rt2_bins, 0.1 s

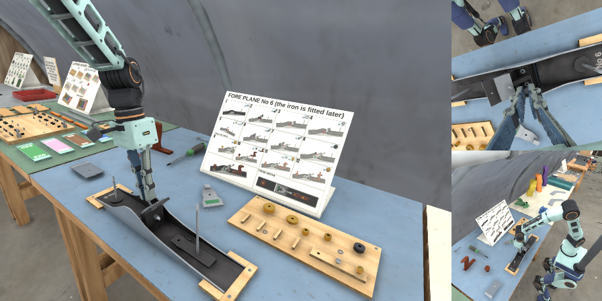R 402 194 77, -1 -19 -98, 0 98 -19, 9. Base. Camera 100 -257 423, 74 53 -41, 60 -80 4

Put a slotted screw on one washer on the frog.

0 128 126 121 128 128 128 255 128 128 128
